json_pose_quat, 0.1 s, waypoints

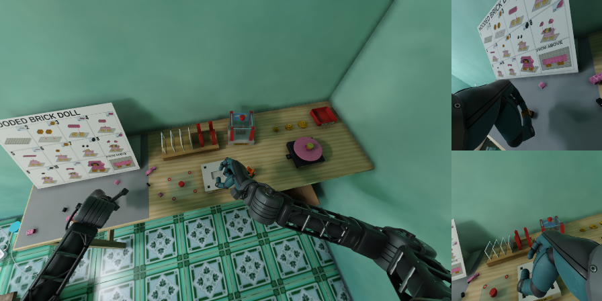R 471 -44 920, 31 67 -67, 91 -42 0, 13, tips 18 27 106, 18 67 108, 7 43 74, -10 40 66. L 494 372 798, 0 0 -100, -73 -69 0, 4, tips 18 -33 106, 18 -60 108, 7 -44 63, -10 -42 56. Base. Head -13 60. Camera 225 -15 1515, 49 -11 -87, -23 -97 0
{"right": {"position": [0.471, -0.044, 0.920], "rotation": [0.220, -0.772, -0.489, -0.342], "gripper": 0.013, "thumb": [0.018, 0.027, 0.106], "index": [0.018, 0.067, 0.108], "middle": [0.007, 0.043, 0.074], "ring": [-0.010, 0.040, 0.066]}, "left": {"position": [0.494, 0.372, 0.798], "rotation": [0.001, 0.918, -0.396, -0.001], "gripper": 0.004, "thumb": [0.018, -0.033, 0.106], "index": [0.018, -0.060, 0.108], "middle": [0.007, -0.044, 0.063], "ring": [-0.010, -0.042, 0.056]}, "base": [0.000, 0.000, 0.000], "head": [-0.227, 1.048]}

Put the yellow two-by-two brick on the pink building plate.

{"right": {"gripper": 0.014}, "left": {"position": [0.488, 0.424, 0.813], "rotation": [0.004, 0.883, -0.470, 0.000], "gripper": 0.000, "thumb": [0.018, -0.038, 0.103], "index": [0.019, -0.054, 0.104]}, "base": [0.000, 0.000, -0.001]}
